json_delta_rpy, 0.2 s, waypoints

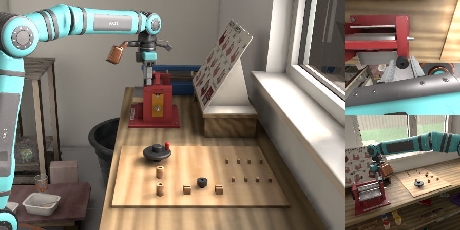R 322 642 973, 1 0 -100, 58 -82 0, 39. Base. Camera 994 -902 1459, -32 88 -35, 94 35 2

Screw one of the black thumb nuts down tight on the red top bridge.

{"arm": {"position": {"x": -0.2, "y": 0.3, "z": 0.0}, "rotation": {"roll": 0.1, "pitch": 0.5, "yaw": -58.5}, "grip": 0.00}, "base": {"forward": -0.2, "left": 0.8, "turn_left": 0.0}}
